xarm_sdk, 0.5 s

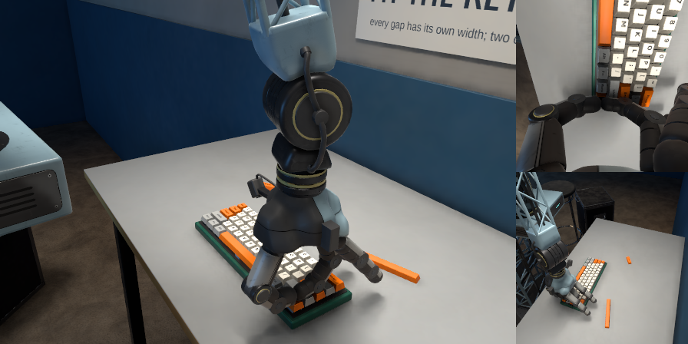R 384 -317 31, 1 0 -100, 99 -12 1, 0, tips 0 -13 154, 30 124 157, 0 8 155, -30 123 159. Camera 46 -631 437, 59 69 -42, 76 -65 1
arm.set_servo_cartesian([384.0, -317.3, 30.5, 179.6, 0.1, 82.9])
arm.set_gripper_position(0)
arm.move_thumb(0.0, -13.2, 153.8)
arm.move_index(30.3, 124.1, 157.5)
arm.move_middle(0.0, 8.3, 155.5)
arm.move_ring(-30.3, 122.5, 158.9)

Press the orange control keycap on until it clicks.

arm.set_servo_cartesian([384.3, -317.5, 115.0, 179.8, 0.0, 82.9])
arm.set_gripper_position(258)
arm.move_thumb(0.0, -37.2, 157.6)
arm.move_index(30.3, 125.1, 157.1)
arm.move_middle(0.0, 34.3, 160.2)
arm.move_ring(-30.3, 125.0, 157.3)
